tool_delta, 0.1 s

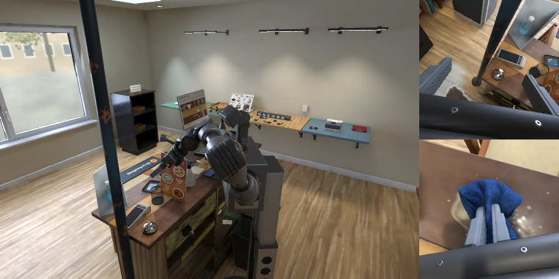R -343 978 1694, -50 86 2, 5 0 100, 10. L -218 513 923, -70 70 17, 23 0 97, 110. Base. Camera 1001, 0 38 92, 100 0 0

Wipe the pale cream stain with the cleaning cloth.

R507523510500498499496 L501502500500500500500 B500500500
